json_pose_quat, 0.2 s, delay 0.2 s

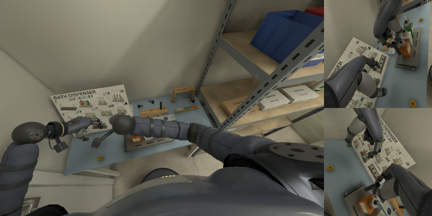R 399 140 208, 1 1 -100, 87 50 2, 3, tips 16 34 124, 16 58 126, 7 45 63, -10 43 56, -22 42 51. L 411 275 216, 0 0 -100, -71 71 0, 62, tips 15 -8 125, 24 -85 125, 6 -85 125, -10 -40 66, -21 -39 60. Base. Camera 120 -17 738, 56 -13 -82, -23 -97 0
{"right": {"position": [0.399, 0.140, 0.208], "rotation": [0.002, 0.502, 0.865, 0.007], "gripper": 0.003, "thumb": [0.016, 0.034, 0.124], "index": [0.016, 0.058, 0.126], "middle": [0.007, 0.045, 0.063], "ring": [-0.010, 0.043, 0.056], "little": [-0.022, 0.042, 0.051]}, "left": {"position": [0.411, 0.275, 0.216], "rotation": [0.001, -0.384, 0.923, -0.002], "gripper": 0.062, "thumb": [0.015, -0.008, 0.125], "index": [0.024, -0.085, 0.125], "middle": [0.006, -0.085, 0.125], "ring": [-0.010, -0.040, 0.066], "little": [-0.021, -0.039, 0.060]}, "base": [0.000, 0.000, 0.000]}

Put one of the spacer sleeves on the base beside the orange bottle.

{"right": {"position": [0.400, 0.140, 0.196], "gripper": 0.000, "thumb": [0.018, 0.046, 0.120], "index": [0.018, 0.047, 0.121], "little": [-0.021, 0.041, 0.051]}, "left": {"thumb": [0.015, -0.009, 0.125], "index": [0.024, -0.086, 0.125]}}
